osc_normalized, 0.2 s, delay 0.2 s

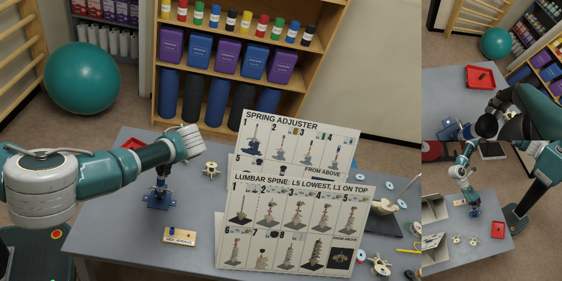R 551 -137 177, 1 0 -100, -20 98 0, 37, tips 16 21 124, 25 73 126, 5 73 125, -10 43 56, -22 42 51. Base. Camera 426 -710 846, 31 67 -67, 95 -27 16

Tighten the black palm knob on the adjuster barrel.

[0.003, 0.006, -0.003, -0.005, 0.001, 0.634, 0.11, 0.003, 0.007, 0.000, -0.002, -0.018, 0.000, 0.001, -0.008, 0.000, 0.001, -0.002, 0.023, -0.002, 0.001, -0.005, 0.000, 0.000, 0.000]
